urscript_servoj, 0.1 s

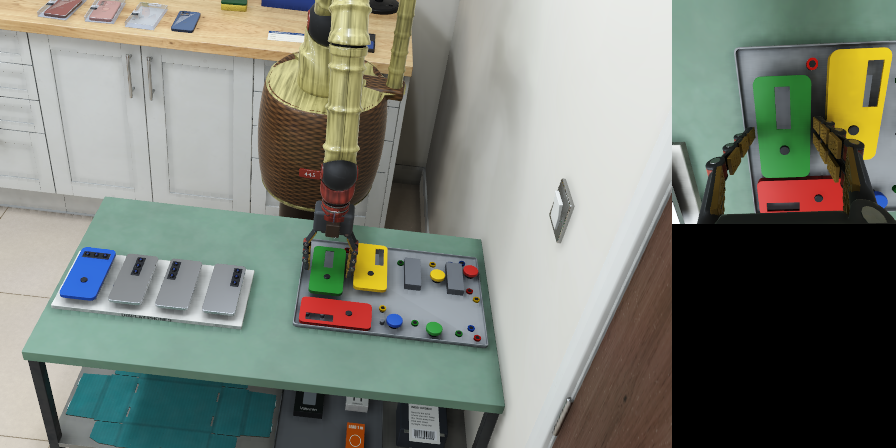R joints -12 31 35 97 0 17 8, 521 106 34, 0 0 -100, -8 100 0, 89. Torso joints 300. Base. Camera 1853 208 1220, -78 -6 -62, -14 99 9
servoj([-0.2123, 0.5347, 0.6149, 1.6938, -0.0028, 0.2925, 0.1318])
rq_move(83)
set_torso([0.300])
set_base([0.000, 0.000, 0.0000])

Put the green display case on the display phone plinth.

servoj([-0.2119, 0.5347, 0.6148, 1.6934, -0.0024, 0.2921, 0.1309])
rq_move(103)
set_base([0.000, 0.000, -0.0001])
